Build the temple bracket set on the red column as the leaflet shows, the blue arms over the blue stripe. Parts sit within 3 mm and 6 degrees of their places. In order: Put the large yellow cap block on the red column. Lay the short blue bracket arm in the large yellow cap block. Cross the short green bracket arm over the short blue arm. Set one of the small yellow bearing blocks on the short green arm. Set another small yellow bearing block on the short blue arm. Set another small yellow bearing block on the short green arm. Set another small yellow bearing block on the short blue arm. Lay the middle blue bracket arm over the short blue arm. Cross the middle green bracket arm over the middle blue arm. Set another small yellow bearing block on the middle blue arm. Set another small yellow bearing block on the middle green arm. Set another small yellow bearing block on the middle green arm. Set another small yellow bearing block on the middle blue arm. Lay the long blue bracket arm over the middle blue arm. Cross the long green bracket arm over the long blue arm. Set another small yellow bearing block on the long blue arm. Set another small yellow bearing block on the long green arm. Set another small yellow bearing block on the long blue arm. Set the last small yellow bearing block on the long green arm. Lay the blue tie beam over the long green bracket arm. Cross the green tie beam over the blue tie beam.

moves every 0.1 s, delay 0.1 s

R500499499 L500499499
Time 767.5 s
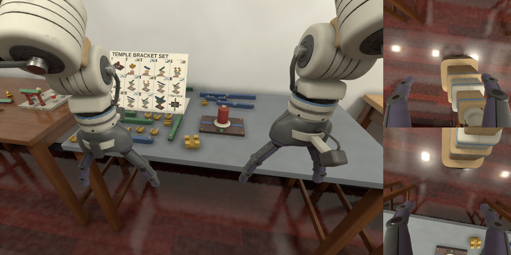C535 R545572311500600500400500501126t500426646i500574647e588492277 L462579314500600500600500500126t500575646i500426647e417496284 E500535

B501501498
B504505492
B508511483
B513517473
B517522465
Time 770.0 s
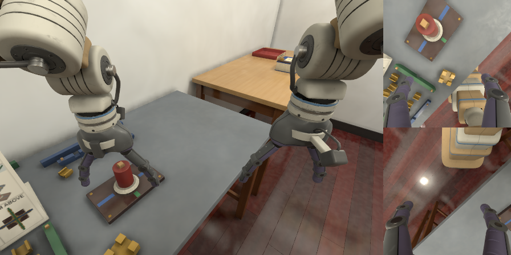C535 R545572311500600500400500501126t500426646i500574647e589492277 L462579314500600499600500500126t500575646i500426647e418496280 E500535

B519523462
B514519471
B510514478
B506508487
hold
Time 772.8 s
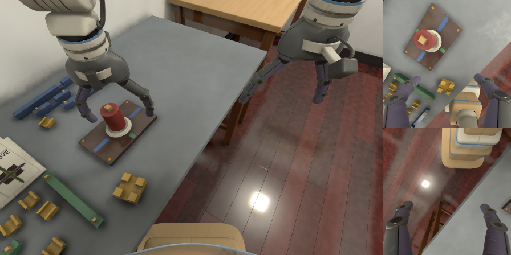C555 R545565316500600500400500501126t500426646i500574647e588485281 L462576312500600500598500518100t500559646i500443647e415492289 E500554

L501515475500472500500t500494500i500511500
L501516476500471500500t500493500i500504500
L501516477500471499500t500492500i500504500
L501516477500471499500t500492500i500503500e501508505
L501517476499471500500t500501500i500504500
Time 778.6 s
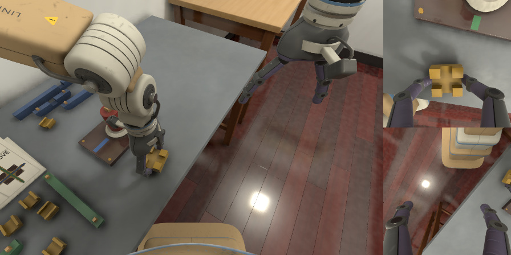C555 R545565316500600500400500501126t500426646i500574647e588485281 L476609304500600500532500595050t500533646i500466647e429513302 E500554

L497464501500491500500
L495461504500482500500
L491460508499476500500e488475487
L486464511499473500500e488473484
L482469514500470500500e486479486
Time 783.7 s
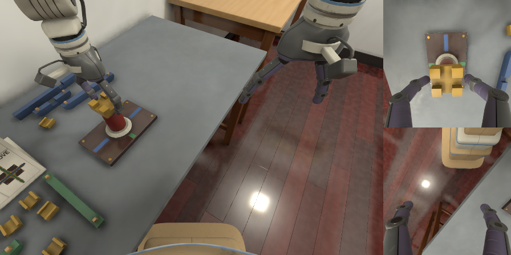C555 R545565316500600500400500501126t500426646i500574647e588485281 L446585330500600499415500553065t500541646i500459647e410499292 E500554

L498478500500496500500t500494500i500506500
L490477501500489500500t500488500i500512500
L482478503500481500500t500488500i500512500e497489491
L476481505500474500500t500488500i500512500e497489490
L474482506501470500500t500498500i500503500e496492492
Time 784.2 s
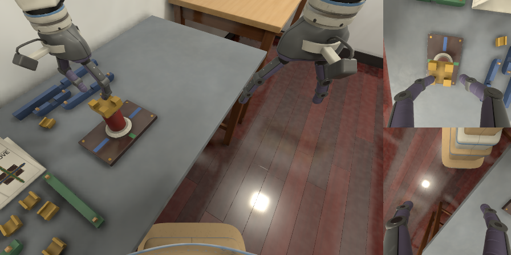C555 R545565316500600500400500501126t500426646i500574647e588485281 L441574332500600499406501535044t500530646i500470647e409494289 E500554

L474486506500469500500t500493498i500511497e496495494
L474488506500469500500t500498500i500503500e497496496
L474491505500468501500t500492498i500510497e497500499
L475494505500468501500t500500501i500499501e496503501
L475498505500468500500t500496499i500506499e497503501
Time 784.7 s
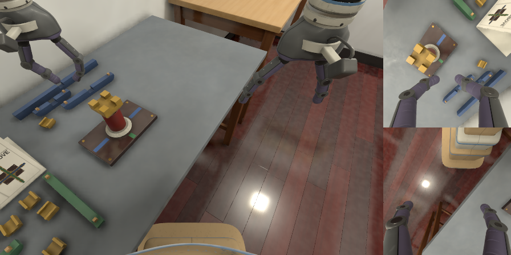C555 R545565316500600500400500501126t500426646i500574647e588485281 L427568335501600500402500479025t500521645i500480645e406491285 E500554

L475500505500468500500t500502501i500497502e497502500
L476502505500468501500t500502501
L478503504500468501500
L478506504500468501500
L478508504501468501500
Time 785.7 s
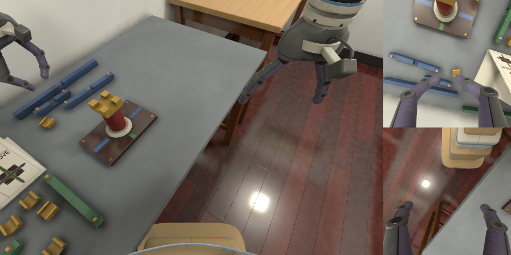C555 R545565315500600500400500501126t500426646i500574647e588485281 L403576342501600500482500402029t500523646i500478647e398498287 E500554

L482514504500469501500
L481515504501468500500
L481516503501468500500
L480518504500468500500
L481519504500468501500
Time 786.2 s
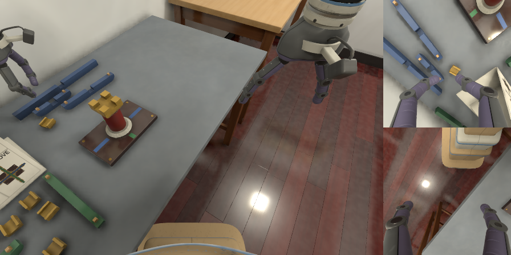C555 R545565315500600500400500501126t500426646i500574647e588485281 L392586345501600500544499410029t500523646i500478647e395509291 E500554

L481520505500469501500
L480520504501471501500
L482518504501475500500
L485515503501481500500
L490509502500488501500
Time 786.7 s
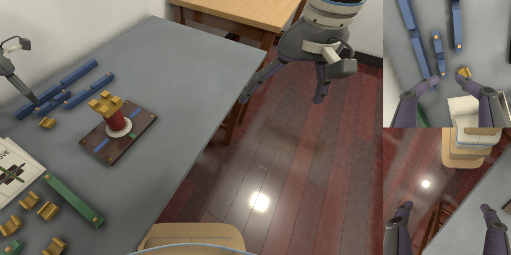C555 R545565315500600500400500501126t500426646i500574647e588485281 L383596347501600500579499439029t500523646i500478647e396517294 E500554

L495505500500493501500e507508506
L499501499
hold
hold
hold
hold
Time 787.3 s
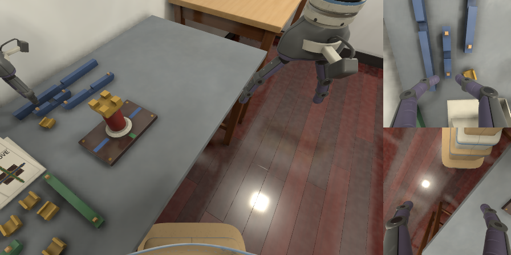C555 R545565315500600500400500501126t500426646i500574647e588485281 L380598348500600500584500446029t500523646i500478647e399521296 E500554

hold
L503498496
hold
L502498496
hold
hold
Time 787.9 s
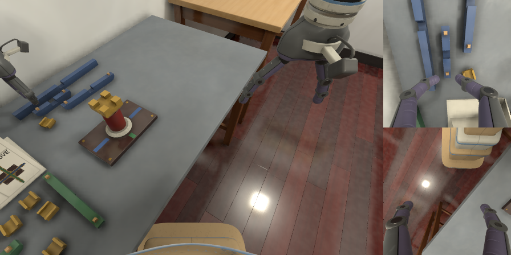C555 R545565315500600500400500501126t500426646i500574647e588485281 L381598348500600500584500446029t500523646i500478647e398520296 E500554

L502503498t500498500i500502500
L502508497t500496499i500506499
L502514497t500499500i500501500
L501517497t500499500i500501500
L501518497i500499500
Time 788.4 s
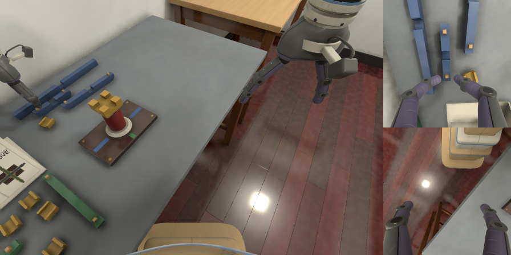C555 R545565315500600500400500501126t500426646i500574647e588485281 L381602348500600500584500446024t500521646i500480646e396522296 E500554

L501517498
L502512498
L502508498t500495500i500504500
L501505497
L501503497t500495500i500504500
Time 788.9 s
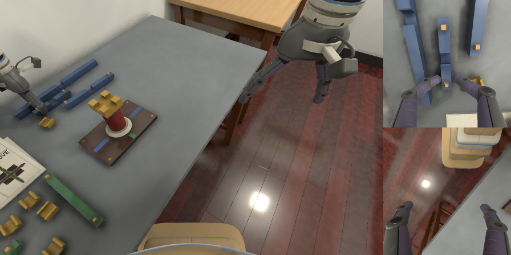C555 R545565315500600500400500501126t500426646i500574647e588485281 L381610348500600500584500446020t500518646i500481646e395527296 E500554

Lt500495500i500505500
Lt500499500i500501500
Lt500489495i500516493
Lt500479489i500531483
Lt500471483i500541473
Lt500473484i500540474
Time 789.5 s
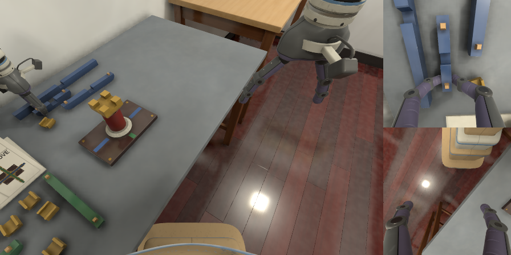C555 R545565315500600500400500501126t500426646i500574647e588485281 L381611347500600500584500446012t500514645i500485646e395527296 E500554

Lt500473484
Lt500473485
L501498498
hold
hold
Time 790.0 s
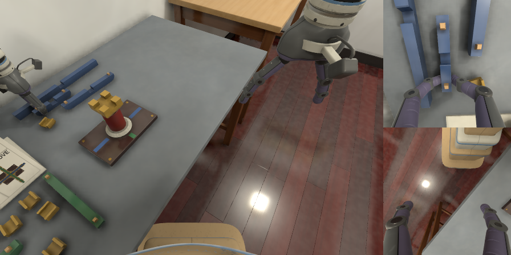C555 R545565315500600500400500501126t500426646i500574647e588485281 L381611347500600500584500446011t500513645i500485646e395527296 E500554

L502498498
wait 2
L501497498
L501495498
L501492497
L502489497
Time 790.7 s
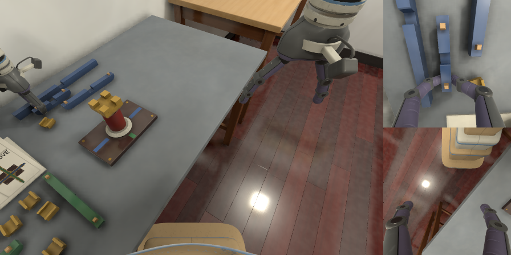C555 R545565315500600500400500501126t500426646i500574647e588485281 L381610348500600500584500446011t500513645i500485646e395527296 E500554

L502485498
L502482498
L501480497
L501482497
L502485498
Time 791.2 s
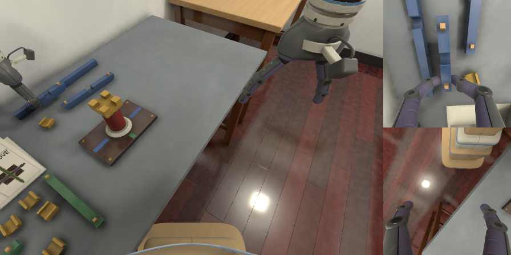C555 R545565315500600500400500501126t500426646i500574647e588485281 L381602348500600500584500446011t500513645i500485646e396523296 E500554

L502490498
L501494497
hold
hold
hold
hold
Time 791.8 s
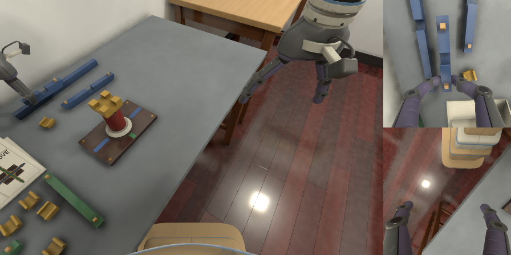C555 R545565315500600500400500501126t500426646i500574647e588485281 L381599348500600500584500446011t500513645i500485646e397521296 E500554

L504497497500501500500
L506495497500503500500
L510491497501508500500
L515487496501514500500
L519484495500519500500
L521482494500522500500
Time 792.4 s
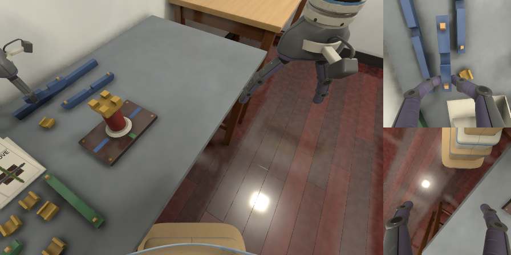C555 R545565315500600500400500501126t500426646i500574647e588485281 L384596347500600500578500437011t500513645i500485646e395518294 E500554

L521481495500525500500
L520481495500526500500
L520482495500527499500
L519483495500527499500
L518484495500527500500e508486498
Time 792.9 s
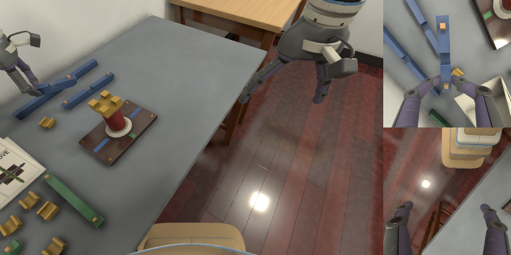C555 R545565315500600500400500501126t500426646i500574647e588485281 L394587346500600501543500410011t500513645i500485646e395510291 E500554

L518484495500526500500e509485498
L518484495500526500500
L518484496500527499500
L517486496500527499500
L517486496500527499500
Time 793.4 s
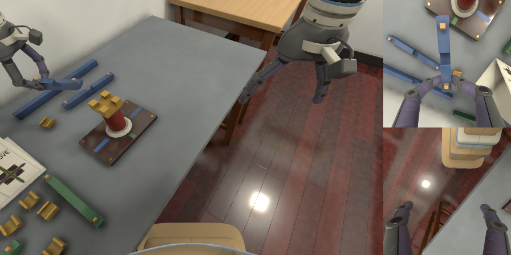C555 R545565315500600500400500501126t500426646i500574647e588485281 L404579344501600501490501401011t500513645i500485646e399502289 E500554

L517487495500527500500
L518487495500526500500
L518488496500526499500
L518488496500527499500
L518490495500527500500
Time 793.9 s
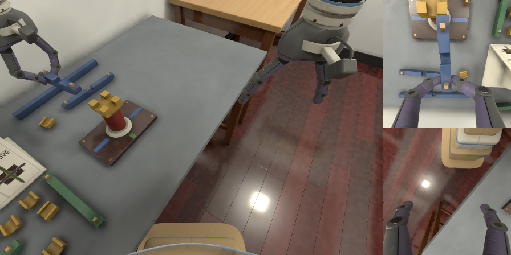C555 R545565315500600500400500501126t500426646i500574647e588485281 L412574343502600500449501414011t500513645i500485646e402498288 E500554

L519491495500527500500e514490499
L520492496500526499500
L521493496500527499500
L521495496500527499500
L521496496500527500500i500541473
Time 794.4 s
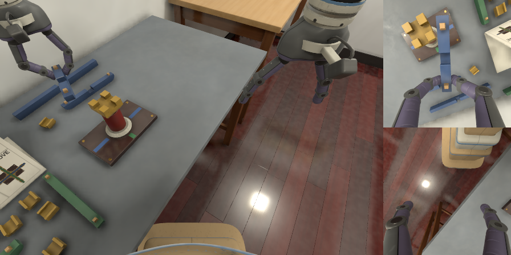C555 R545565315500600500400500501126t500426646i500574647e588485281 L422570341502600499414502449011t500513645i500485646e407493287 E500554

L522497496500526500500
L523499496500526499500
L523500497500526499500
L523501497500527500500
L525502497500527500500
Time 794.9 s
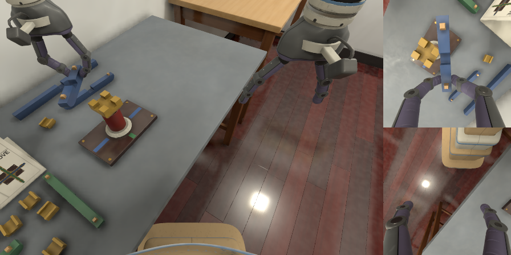C555 R545565315500600500400500501126t500426646i500574647e588485281 L433569340502600498400502494011t500513645i500485646e414491288 E500554

L526503497500526500500e517505508
L527504497500525499500e517508510
L526505497500524499500
L523505497500520500500
L518505498500515500500
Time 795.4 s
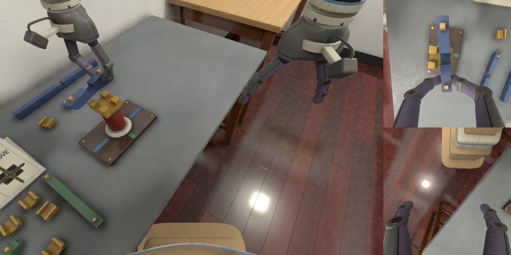C555 R545565315500600500400500501126t500426646i500574647e588485281 L446572339501600497409502541011t500513645i500485646e421491290 E500554

L512506499500509500500
L505507499500504500500
L501506498
L500504498
L500501498500500499500
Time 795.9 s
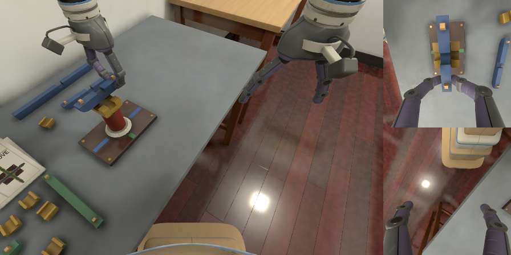C555 R545565315500600500400500501126t500426646i500574647e588485281 L452575339500600496416502554011t500513645i500485646e425493291 E500554

hold
hold
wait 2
L499499499
L498500500
hold
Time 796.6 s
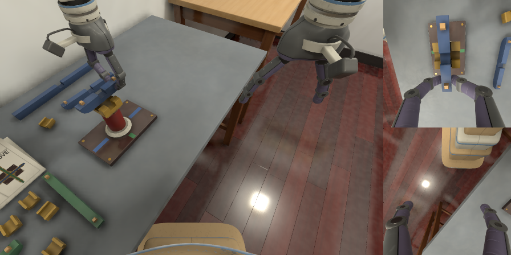C555 R545565315500600500400500501126t500426646i500574647e588485281 L452576339501600496416503554011t500513645i500485646e424493292 E500554

hold
hold
L500501498500500501500
L500503498
L500504498501500501500t500474486
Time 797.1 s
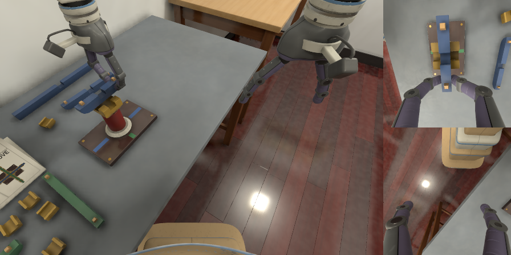C555 R545565315500600500400500501126t500426646i500574647e588485281 L451577339500600496416502554011t500513645i500485646e424494292 E500554

L499505499
L499505499
L500504498
L500503498
L500503499
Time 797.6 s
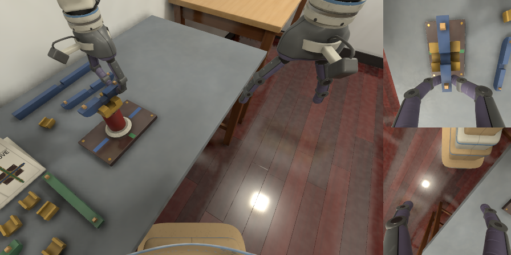C555 R545565315500600500400500501126t500426646i500574647e588485281 L451580339500600497416501554011t500513645i500485646e424495293 E500554

hold
L500500499500501500500
hold
L500499498
hold
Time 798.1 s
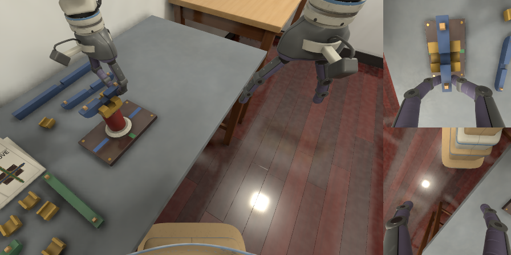C555 R545565315500600500400500501126t500426646i500574647e588485281 L451581339500600497416501555011t500513645i500485646e424496293 E500554

hold
Lt500480490i500533481
Lt500493497i500512495
Lt500501500i500499500
Lt500503500i500497500
Lt500504500i500496500
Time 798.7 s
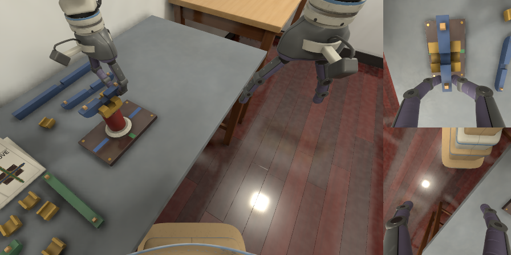C555 R545565315500600500400500501126t500426646i500574647e588485281 L451581339500600497416501555015t500515645i500484646e424496293 E500554

hold
Lt500502500
Lt500503500i500498500
Lt500503501
Li500498501
hold
Lt500501500
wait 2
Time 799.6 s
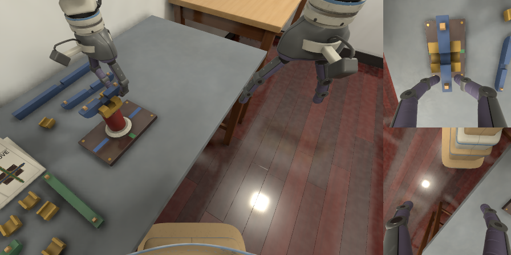C555 R545565315500600500400500501126t500426646i500574647e588485281 L451581339500600497416501555027t500522646i500478647e424496293 E500554

R503499498500501500500 L500496499
R506499497500502500500 L500492499
R514499495500506500500 L500485498
R522500494500510500500 L498480497t500502500i500499500
R531501493500515500500e522499489 L491477495500505500500
R535502494500519500500e523499486 L482478493501511500500t500501500
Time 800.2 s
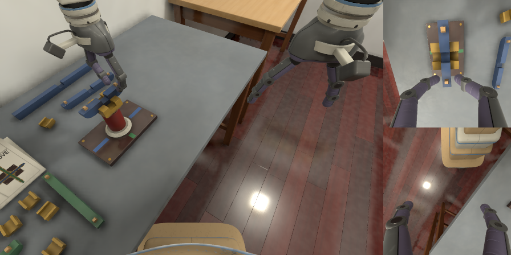C555 R550565314500600500400500509126t500426646i500574647e593486280 L451576339500600497416501555027t500522646i500478647e424493291 E500554

R537503494500522500500e525503488 L473483490501516500500e479490489
R536505495500521499500 L467491488501518500500e471497491
R532505496500518499500 L466497489501516500500
R525504497500513499500 L472501492501512500500
R518502497500508500500 L480502494501508500500
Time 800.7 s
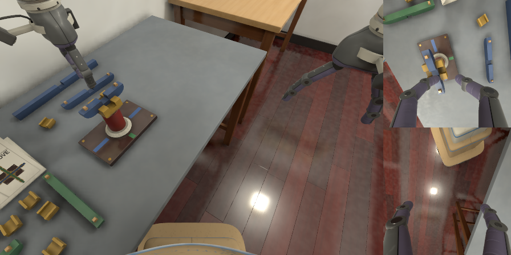C555 R568568312500600500410500543126t500426646i500574647e606488273 L438569335500600499433500574029t500524646i500477647e412489286 E500554

R510501497 L489501496500504500500
R504500498500501499500 L495500498500502500500
hold
hold
hold
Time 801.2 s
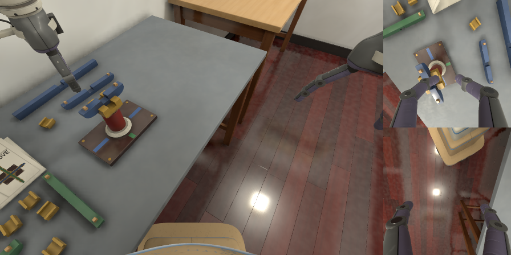C555 R574569311500600499413500550126t500426646i500574647e610489271 L432570334500600500440500580029t500523646i500477647e407489284 E500554

hold
hold
R499498498
hold
hold
R500498499
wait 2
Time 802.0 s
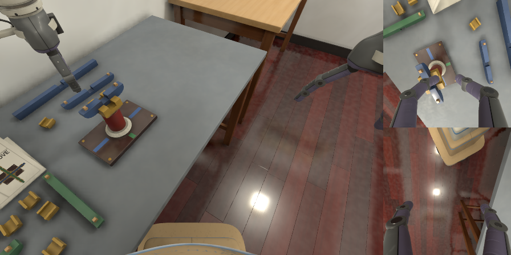C555 R574569311500600500413500550126t500426646i500574647e610489271 L432570334500600500440500580029t500523646i500477647e407489284 E500554

B501499502
B502497509
B505493519
B508488530
B510484540
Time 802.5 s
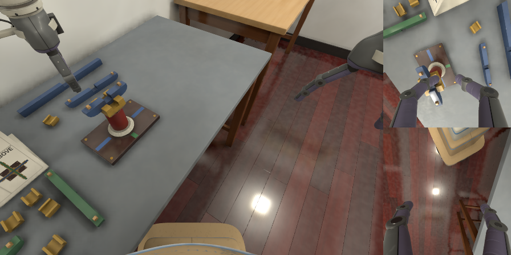C555 R574569311500600500413500550126t500426646i500574647e610489270 L432570334500600500440500580029t500523646i500477647e408489285 E500554

B513481549
L500498498 B515478556
B517476564
B519473572
B521471576
